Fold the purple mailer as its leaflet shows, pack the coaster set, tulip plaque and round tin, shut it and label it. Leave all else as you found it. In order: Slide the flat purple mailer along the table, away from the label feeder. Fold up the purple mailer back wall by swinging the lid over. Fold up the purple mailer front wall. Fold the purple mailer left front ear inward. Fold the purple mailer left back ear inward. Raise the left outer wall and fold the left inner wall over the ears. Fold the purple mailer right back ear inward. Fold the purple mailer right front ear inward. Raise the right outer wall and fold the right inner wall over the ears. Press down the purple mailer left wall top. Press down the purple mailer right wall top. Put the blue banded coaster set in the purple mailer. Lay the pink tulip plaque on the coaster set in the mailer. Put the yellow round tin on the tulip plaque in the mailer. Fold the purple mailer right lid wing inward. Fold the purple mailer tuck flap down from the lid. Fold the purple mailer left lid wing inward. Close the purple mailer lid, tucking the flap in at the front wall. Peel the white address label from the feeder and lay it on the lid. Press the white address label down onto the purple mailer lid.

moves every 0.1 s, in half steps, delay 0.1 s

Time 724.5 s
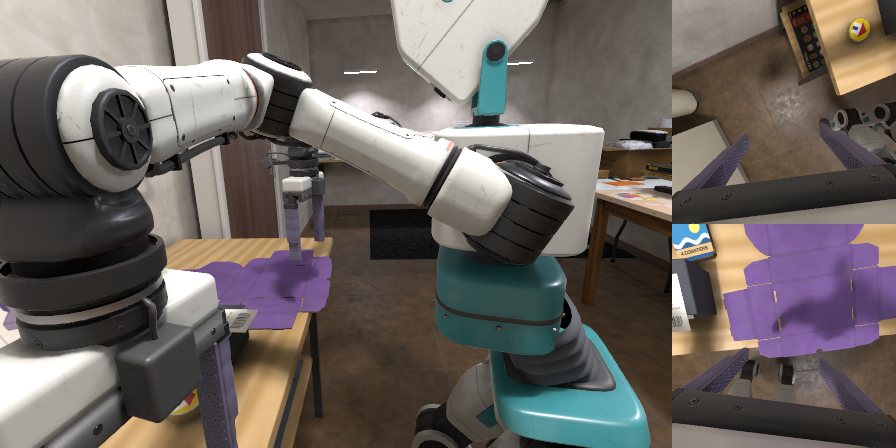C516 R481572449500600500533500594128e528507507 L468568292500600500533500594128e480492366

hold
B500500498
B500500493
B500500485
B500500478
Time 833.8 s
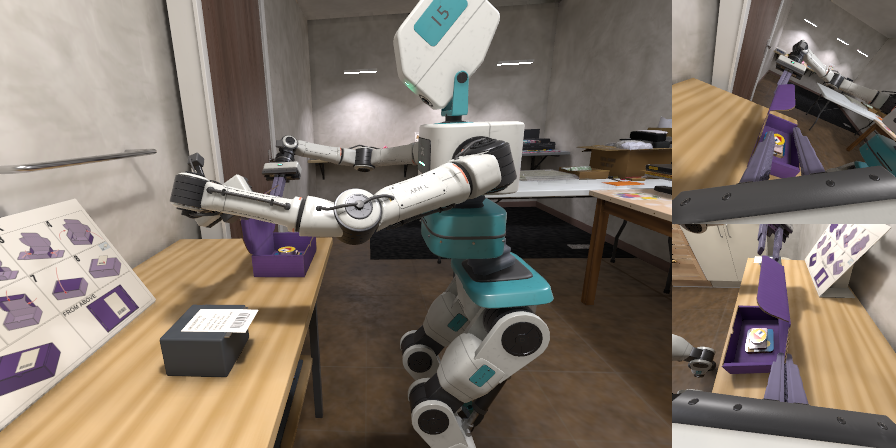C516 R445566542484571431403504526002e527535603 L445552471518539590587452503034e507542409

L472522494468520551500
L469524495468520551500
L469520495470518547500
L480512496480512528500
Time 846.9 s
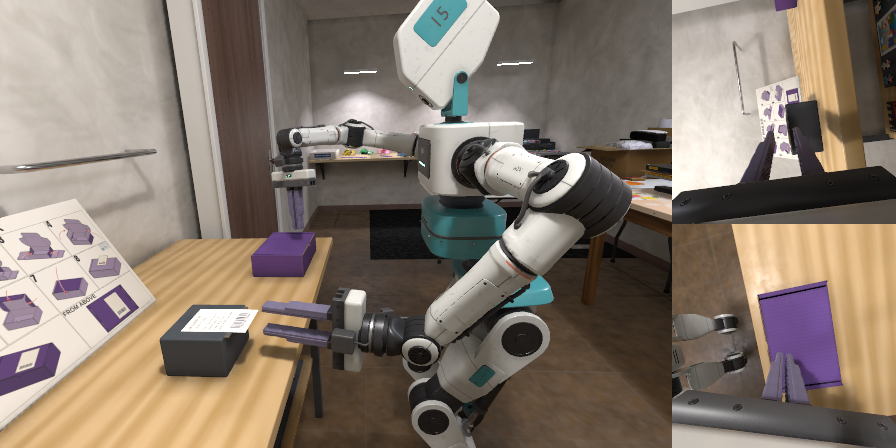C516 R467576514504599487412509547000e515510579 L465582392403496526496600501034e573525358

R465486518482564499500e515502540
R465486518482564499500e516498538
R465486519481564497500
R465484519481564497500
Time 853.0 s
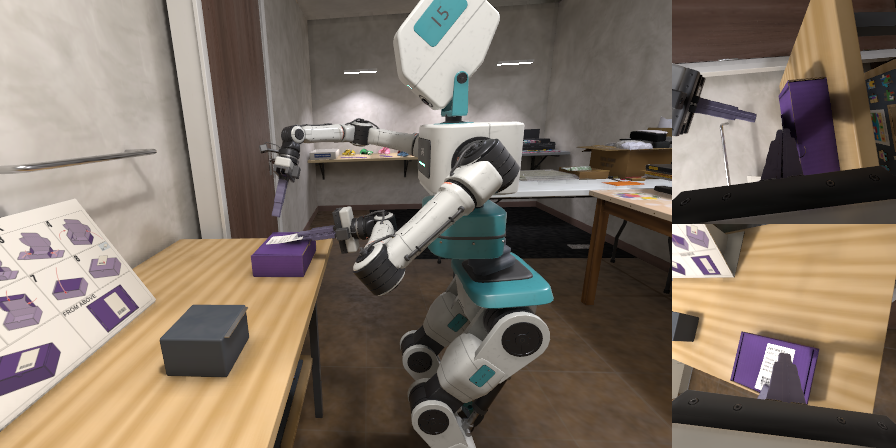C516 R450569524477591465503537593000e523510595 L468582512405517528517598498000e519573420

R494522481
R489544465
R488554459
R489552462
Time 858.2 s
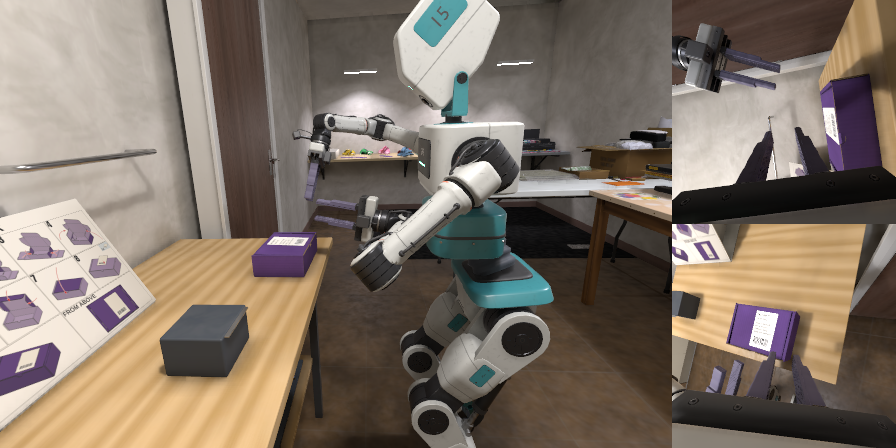C516 R475560541477591465502537593030e544507617 L483561510405485528485599502040e518572422

done
